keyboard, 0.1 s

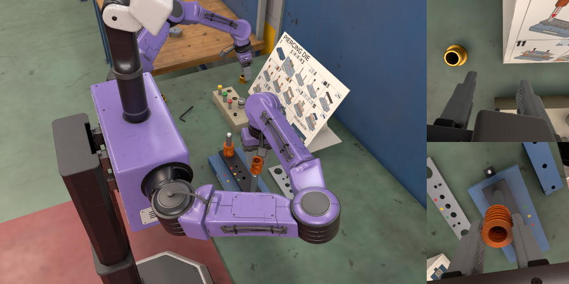R 123 863 767, 0 100 0, -99 0 -14, 35. L 132 978 1369, 16 99 3, 21 -1 -98, 52. Base. Camera 1077, 0 71 70, 100 1 0

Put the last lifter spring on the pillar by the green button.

R> x10 L> f5 w11 q1
